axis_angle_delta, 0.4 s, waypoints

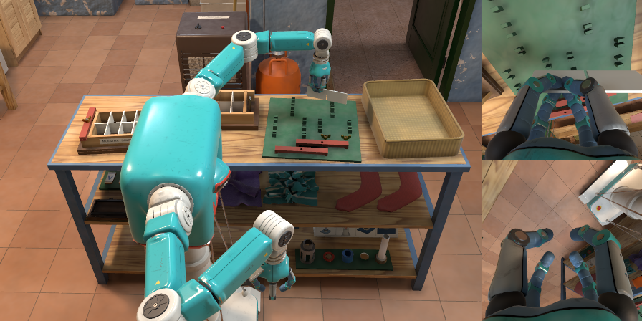R 298 -402 212, 0 0 -100, 0 100 0, 34, tips 0 -24 123, 24 0 123, 0 24 123, -24 0 123. L 481 568 167, -1 0 -100, 92 40 0, 2, tips 0 7 123, 8 0 122, 0 -8 123, -8 0 123. Base. Camera 293 -1109 1240, -6 75 -65, 100 5 -4

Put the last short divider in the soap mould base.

right position: 0.0 0.0 0.0; gripper: 3.5; thumb: 0.0 0.0 0.0; index: 0.0 0.0 0.0; middle: 0.0 0.0 0.0; ring: -0.1 0.0 0.0
left position: -6.5 3.7 0.6; rotation: 0.00 0.00 -1.00 29.3; gripper: 0.0; thumb: 0.0 -2.6 -1.9; index: -3.2 0.0 -2.9; middle: 0.0 3.5 -3.1; ring: 3.4 0.0 -3.0
base: 0.0 0.0 0.0
